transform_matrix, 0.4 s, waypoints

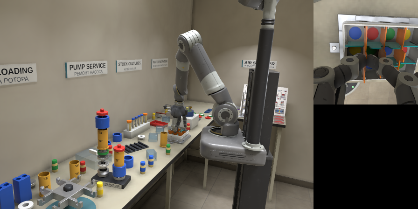R 343 -333 80, 7 -12 -99, -24 -96 10, 0, tips 0 -10 175, 30 98 176, 0 9 177, -30 99 175. Base. Camera 139 1222 595, 21 -95 -22, -97 -22 3
matrix: 0.967 -0.244 0.073 0.343 -0.234 -0.965 -0.120 -0.333 0.100 0.099 -0.990 0.080; gripper: 0.000; thumb: 0.000 -0.010 0.175; index: 0.030 0.098 0.176; middle: 0.000 0.009 0.177; ring: -0.030 0.099 0.175
base: 0.000 0.000 0.000

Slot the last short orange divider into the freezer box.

matrix: 0.967 -0.244 0.075 0.344 -0.235 -0.965 -0.120 -0.333 0.102 0.099 -0.990 0.066; thumb: 0.000 0.005 0.168; index: 0.030 0.097 0.176; middle: 0.000 -0.014 0.165
